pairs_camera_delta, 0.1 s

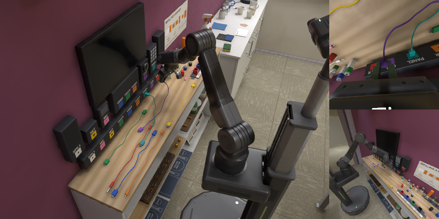R -13 -187 1679, -31 48 82, -68 49 -54, 19. Base. Camera 1113, 0 -74 -67

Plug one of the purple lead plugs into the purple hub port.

position x=-3 y=+15 z=+17 rotation rx=-0.1 ry=-5.9 rz=-5.4 grip=-19 | base forward=+0 left=+0 turn_left=+0.0
